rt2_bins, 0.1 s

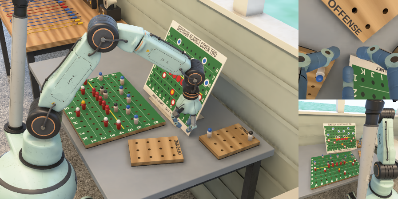R 461 -148 105, 0 12 -99, 5 99 12, 29, tips 0 -23 147, 19 12 146, -20 11 146. Base. Camera -284 -1264 1092, 39 74 -55, 89 -46 1

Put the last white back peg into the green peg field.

0 144 121 127 129 128 128 203 128 128 128 128 128 128 128 128 128 128 128 128
